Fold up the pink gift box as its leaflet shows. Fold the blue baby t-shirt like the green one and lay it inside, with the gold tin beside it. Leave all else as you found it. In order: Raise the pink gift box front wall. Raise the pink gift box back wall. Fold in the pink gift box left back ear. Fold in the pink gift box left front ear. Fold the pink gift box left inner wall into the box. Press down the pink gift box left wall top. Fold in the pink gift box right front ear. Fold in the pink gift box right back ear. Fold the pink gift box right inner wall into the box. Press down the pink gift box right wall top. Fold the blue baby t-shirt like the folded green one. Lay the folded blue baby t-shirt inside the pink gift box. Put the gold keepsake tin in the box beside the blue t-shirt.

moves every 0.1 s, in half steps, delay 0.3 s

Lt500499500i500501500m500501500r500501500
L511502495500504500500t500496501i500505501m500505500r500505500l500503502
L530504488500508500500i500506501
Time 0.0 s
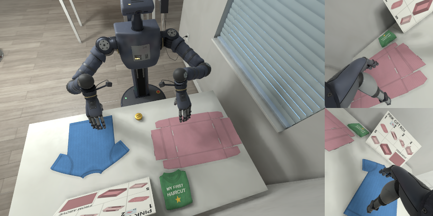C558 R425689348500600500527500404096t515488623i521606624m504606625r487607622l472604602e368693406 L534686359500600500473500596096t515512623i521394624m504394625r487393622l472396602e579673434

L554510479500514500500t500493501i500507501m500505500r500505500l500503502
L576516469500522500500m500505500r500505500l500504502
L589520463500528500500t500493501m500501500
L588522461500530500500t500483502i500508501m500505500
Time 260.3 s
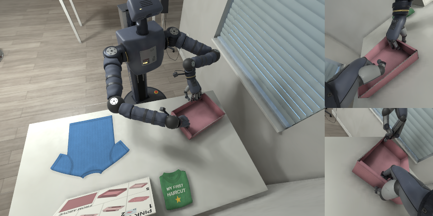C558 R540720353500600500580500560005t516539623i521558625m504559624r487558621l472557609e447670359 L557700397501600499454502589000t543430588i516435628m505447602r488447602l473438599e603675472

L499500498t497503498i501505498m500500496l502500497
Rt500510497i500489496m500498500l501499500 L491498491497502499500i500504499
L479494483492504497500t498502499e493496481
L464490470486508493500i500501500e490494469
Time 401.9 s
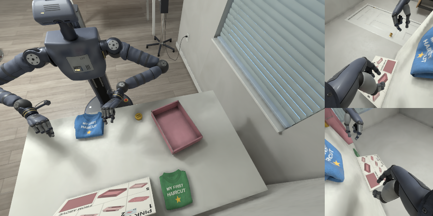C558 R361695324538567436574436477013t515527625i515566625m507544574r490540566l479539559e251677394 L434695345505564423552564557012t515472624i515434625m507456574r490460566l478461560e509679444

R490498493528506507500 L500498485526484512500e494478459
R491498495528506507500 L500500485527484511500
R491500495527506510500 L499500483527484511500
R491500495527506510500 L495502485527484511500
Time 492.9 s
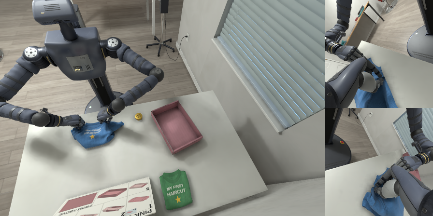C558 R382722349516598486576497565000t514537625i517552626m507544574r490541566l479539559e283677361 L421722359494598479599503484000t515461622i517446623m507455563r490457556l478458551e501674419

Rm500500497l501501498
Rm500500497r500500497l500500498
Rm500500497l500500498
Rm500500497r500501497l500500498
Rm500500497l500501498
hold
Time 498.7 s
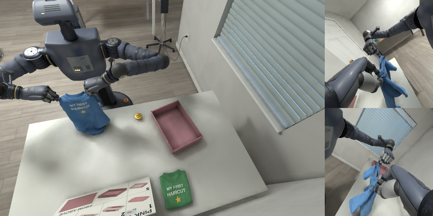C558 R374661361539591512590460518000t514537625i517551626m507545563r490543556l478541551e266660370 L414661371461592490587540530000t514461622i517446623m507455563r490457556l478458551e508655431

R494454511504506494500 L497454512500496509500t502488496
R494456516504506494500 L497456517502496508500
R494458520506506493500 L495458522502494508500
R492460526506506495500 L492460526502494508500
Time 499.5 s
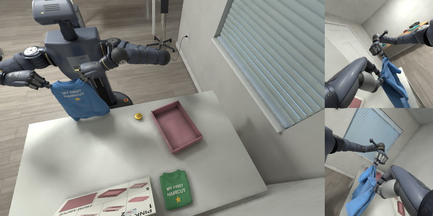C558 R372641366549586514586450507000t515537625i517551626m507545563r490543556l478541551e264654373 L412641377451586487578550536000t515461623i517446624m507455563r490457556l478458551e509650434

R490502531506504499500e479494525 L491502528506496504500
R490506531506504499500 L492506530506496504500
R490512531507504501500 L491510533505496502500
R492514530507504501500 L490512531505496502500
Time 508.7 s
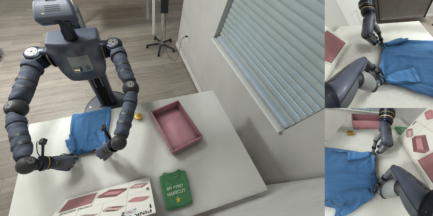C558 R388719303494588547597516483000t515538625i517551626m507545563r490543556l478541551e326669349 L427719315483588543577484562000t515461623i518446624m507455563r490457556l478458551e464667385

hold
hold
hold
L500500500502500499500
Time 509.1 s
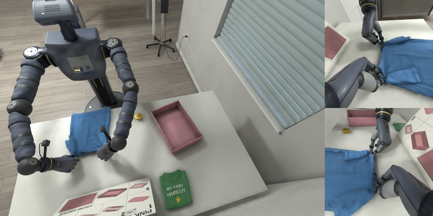C558 R389720302492588547596519481000t515538625i517551626m507545563r490543556l478541551e329669349 L428721315484588544574481564000t515461623i518446624m507455563r490457556l478458551e464667385

hold
R503502501
hold
hold
hold
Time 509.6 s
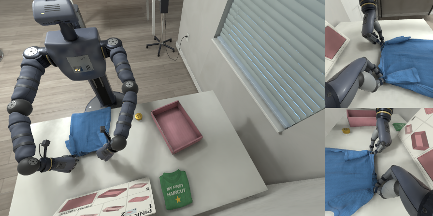C558 R389720302492588547596519481000t515538625i517551626m507545563r490543556l478541551e329669349 L428721315484588545574481564000t515461623i518446624m507455563r490457556l478458551e463667384

Ri504480491 Li501512495
Rt501513495i502487495m500500502r500499502l500499501 Lt502492497i500507497m500501502r500501502l500500501
Rt501500498i500502499m500499506r500498505l501499505 Lt500503500i498497500m499501506r500501503l501502505
Rt501492500i499512500m500497509r500496507l501497506 Lt501510501i498490501m499501509r500502508
Rt500490500i498514499m500499508r500498507l500499507 Lt501511502i498488502m500500505r500501505l501502506
Ri499514500m500500506 Li498489501m500500502
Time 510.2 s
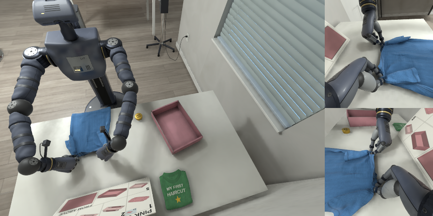C558 R389721302492588547596519481000t515538625i516552626m507545563r490543556l478541551e329669349 L428721315484588545574481564000t515461623i517446624m507455563r490457556l478458551e463667384

Ri499506500m500500502r500501503 Li499493501m500500502r500500502l500501503
Rt500499500i500501500m499500501r500500502l501500501 Li500498500m500501503r500500502l500500502
Ri500499500 Li500501500m500500502r500500502
Li500502500m500500502r500500502
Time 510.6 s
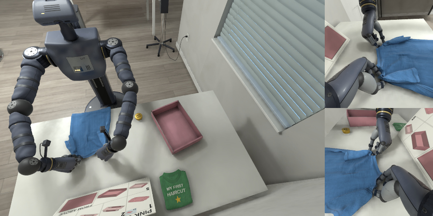C558 R389721302492588547596519481010t515529624i515564625m507543573r490540564l478539559e329669349 L428721315484588545574481564010t515471624i515435625m506456571r490459563l479461558e463667384

Li500502500
Lr500501501
hold
R500496500500502500500 L500498500498500501500
R499484498496504500500 L501486497495498498500
R500472496491504500500e467478496 L503472496491496495500e526476512
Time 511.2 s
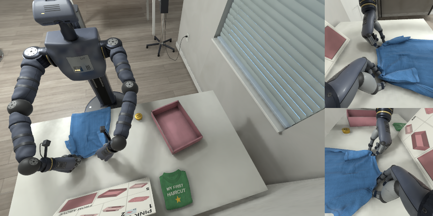C558 R389721302492588547596519481011t515528624i515566625m506543574r490540566l479539560e329669349 L428721315484588545574481564012t515472625i515434626m506457574r490460566l478461560e463667384

R498464496487504500500 L503464496489494494500
R498464496487506500500 L504466498489494494500
R496470497487506500500 L504470500489494494500
R496472497488506499500 L505470502489492494500
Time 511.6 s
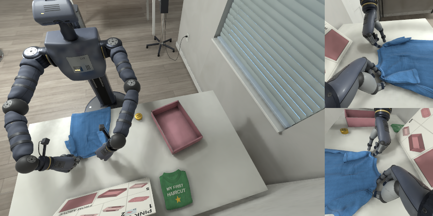C558 R389718301493589545596518478011t515528624i515566625m506543574r490540566l479539560e326667348 L428718314485590542573482566012t515472625i515434626m506457574r490460566l478461560e466665386

R489474501487506495500 L511470508488484499500
R484474503485506492500 L517470517488474503500
R475474503483506492500 L524470524490470507500e572478555
R469474504483506492500 L530472530490470507500
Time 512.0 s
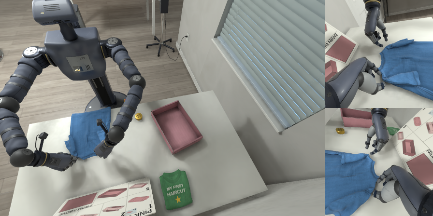C558 R389711300496594535595515472011t515528624i515566625m506543574r490540566l479539560e317663348 L429710314487594532568485572012t515472625i515434626m506457574r490460566l478461560e474660389

R464478503485506492500 L532474536489470505500
R462482504485504492500 L534478539489470505500
R462486504486504493500 L533482542490470507500
R467486504486506493500 L530486541490470507500
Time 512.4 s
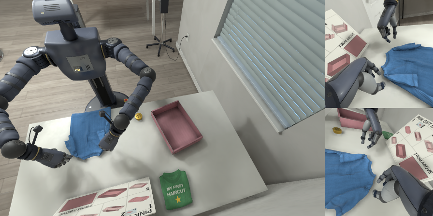C558 R383705301502597523594506466011t515528624i515566625m506543574r490540566l479539560e304661350 L434704319477595520551494586012t515472625i515434626m506457574r490460566l478461560e488656400

R471490505489506496500e458490515 L527490538494472505500
R474492506493504499500 L524494537498472505500
R475494503496504502500 L524498537501474506500
R478494504496504502500 L524496537503474505500
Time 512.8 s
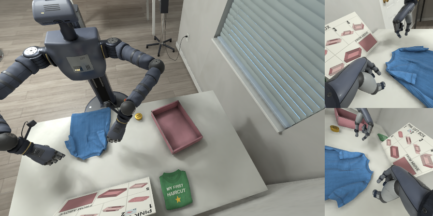C558 R376702301508599512593497462011t515528624i515566625m506543574r490540566l479539560e291661354 L441701327470595507531503595012t515472625i515434626m506457574r490460566l478461560e500653415

R478494506496504502500 L523498540502474504500e520488548
R478494506496506502500 L521496541502472504500e518488549
R478496506496506502500 L521498541500472504500e516492548
R480498505495504503500 L520500539500476504500e516502548
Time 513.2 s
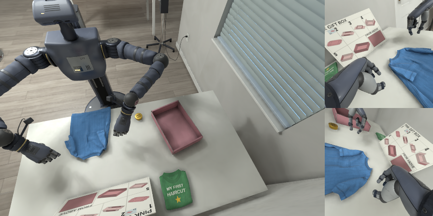C558 R371701302508599508591496460011t515528624i515566625m506543574r490540566l479539560e285659357 L446700334466594501511503599012t515472625i515434626m506457574r490460566l478461560e506652426

R488500503 L512500525502486504500
hold
hold
L499500498
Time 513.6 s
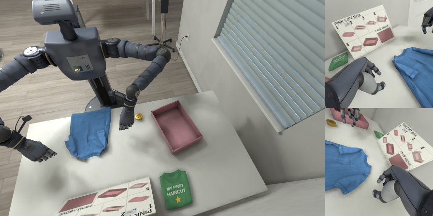C558 R367700303506600504590496456011t515528624i515566625m506543574r490540566l479539560e280658359 L450699343463593494493504600012t515472625i515434626m506457574r490460566l478461560e510651437

B499500500
R501498502 B490500498
B477500494
B466500491
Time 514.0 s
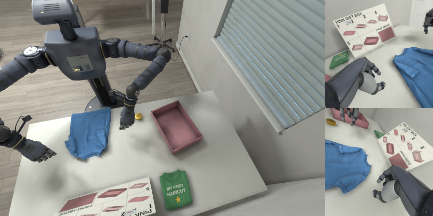C558 R366701303506600505590496457011t515528624i515566625m506543574r490540566l479539560e280658360 L450700343463593494492503600012t515472625i515434626m506457574r490460566l478461560e511651438

B466500490
B478500493
L502504495500498500500
L504508489
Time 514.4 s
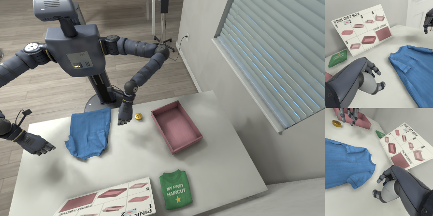C558 R361700313506600505589496455011t515528624i515566625m506543574r490540566l479539560e276658369 L446699352463593495494503600012t515472625i515434626m506457574r490460566l478461560e508651444

hold
hold
hold
hold
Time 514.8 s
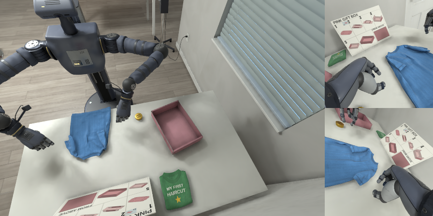C558 R359701316506600505589496454011t515528624i515566625m506543574r490540566l479539560e274658376 L444700354463593495494503600012t515472625i515434626m506457574r490460566l478461560e506651448

hold
R519502522498506501500t500502500i500498500 L490506493500498504500t500498500i500501500
R535498548495512504500t500505499i500497499r500500499 L480506490499496507500t500494499i501506499m500500499r500500499l501500499
R543498559494514505500t500502500i500498500r500501500 L476508487498494510500t500499500i500501500m500499500r500499500l501500500
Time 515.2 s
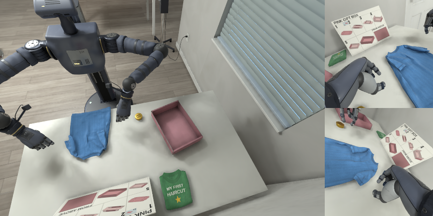C558 R359700317506600504589496454011t515528624i515566625m506543574r490540566l479539560e274658375 L444699354463593495494503600012t515472625i515434626m506457574r490460566l478461560e506651448

R544500557494514505500t500505499i500496499r500500499 L478510486498494510500t499500500i500501500r500499500
R543502555494514505500t500499501i499500501r500500501 L481512487498494510500m500500501r500500501
R542502553494514505500t500504499i500497499r500500499 L479510488498496510500
R544502552495514503500t500497501i500502501r500500501 L479510488498496510500
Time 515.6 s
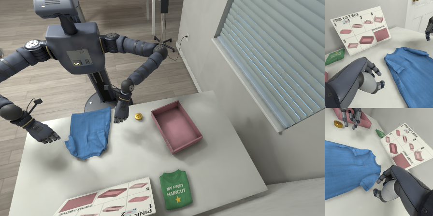C558 R366700326504600500585497447007t515531624i516564625m506543574r490540566l479539560e273656376 L440701352458591493490503599007t515469624i516437625m506456574r490460566l479461559e506652445

R544504552495516503500t500498500i500501500e530486484 L481510487498494510500
R543504550494516505500 L482512486498494510500
R545502550494514505500 L482510489498494510500
R547504549495514504500 L482512491497494508500
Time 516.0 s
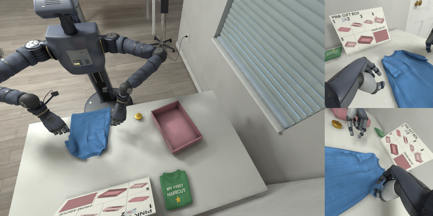C558 R376701337501600496579497439006t515532624i516563625m506543574r490540566l479539560e277654374 L435703349452587490487504599009t515470625i516437625m506457575r490460566l479461560e505654442

R546504547495514504500 L482512491497494508500
R545504545494514507500 L483512488499496507500
R545506545494514507500 L483510488499496507500
R547508544494514507500 L484510490498496505500
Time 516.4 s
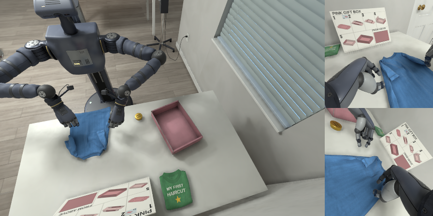C558 R385702347496600491572497431008t515530624i516564625m506543574r490540567l479539560e286652369 L431706347447584487482504598009t515470625i516437625m506457575r490460566l479461560e504657439

R546512542495516509500e585492484 L485512492498496505500
R546514542495516509500e592490490 L485512492498496505500
R546514542494514507500 L487512491498496505500e495506489
R545516541494514507500 L487512491498496505500e495506489
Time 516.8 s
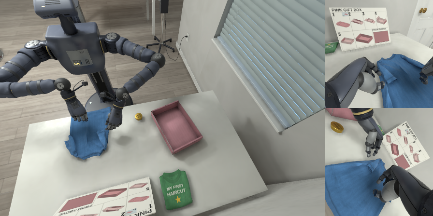C558 R395703356490599488564497423008t515530624i516564625m506543574r490540567l479539560e302651364 L427708344443581484479504598009t515470625i516437625m506457575r490460566l479461560e502660437

R545518541495514509500 L486512489497496504500e491514486
R547520540495514509500 L487512491497496504500e494520492
R549522539494514507500 L488512493498496505500
R546524538494514507500 L488514493498496505500
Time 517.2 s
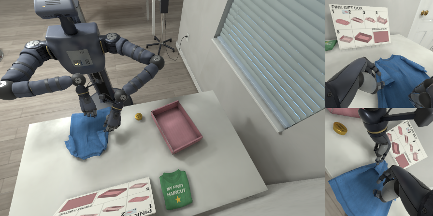C558 R403706364484598486556498418008t515530624i516564625m506543574r490540567l479539560e321650363 L425710342441579482476504597009t515470625i516437625m506457575r490460566l479461560e501662434

R546524536495514509500e584530525 L487512491498496505500
R547524535495514509500e582546530 L488512493498496505500e495512494
R544524533494514507500 L490512493500496504500e496514495
R527514520 L496508495
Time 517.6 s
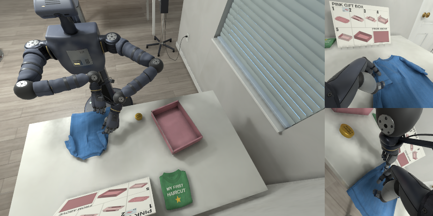C558 R413711372476596485547498412008t515530624i516564625m506543574r490540567l479539560e341652366 L422713340439576479473505596009t515470625i516437625m506457575r490460566l479461560e499666432

R510506507498502501500
R500500500
R498500501500500500500
hold
